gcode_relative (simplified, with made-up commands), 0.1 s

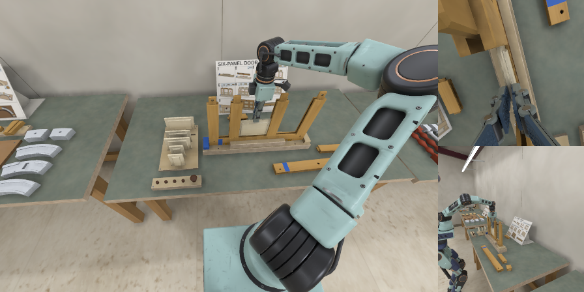R 541 -78 206, 0 0 -100, -100 0 0, 6. Base. Camera -6 129 727, 61 -5 -79, -8 -100 0

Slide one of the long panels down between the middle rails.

G91 G1 X0.0 Y0.0 Z-5.3 A0.0 B0.0 C0.0 S0.0
